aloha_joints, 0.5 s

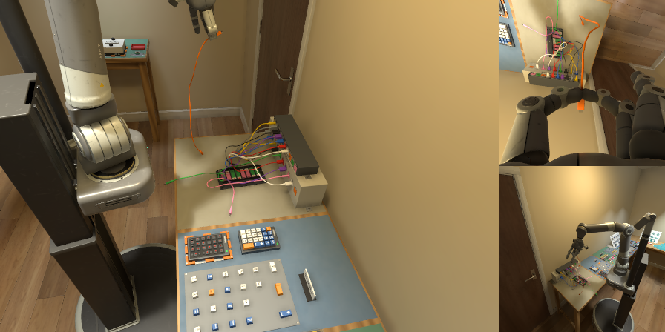R joints 72 1 113 93 -36 90 -71, 457 283 1347, 24 2 -97, 5 100 4, 0, tips 0 -11 159, 30 95 176, 0 9 161, -30 95 176. Torso joints 824. Base. Camera 150 -727 1716, 33 66 -68, 92 -39 7
[1.258, 0.021, 1.975, 1.631, -0.631, 1.577, -1.246, 0.00, 0.000, -0.011, 0.159, 0.030, 0.095, 0.176, 0.000, 0.009, 0.161, -0.030, 0.095, 0.176, 0.824, 0.000, 0.000, 0.000]

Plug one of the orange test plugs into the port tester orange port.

[1.266, 0.111, 1.925, 1.730, -0.666, 1.513, -1.255, 0.00, 0.000, 0.010, 0.143, 0.030, 0.094, 0.177, 0.000, -0.024, 0.134, -0.030, 0.095, 0.176, 0.824, 0.000, 0.000, 0.000]
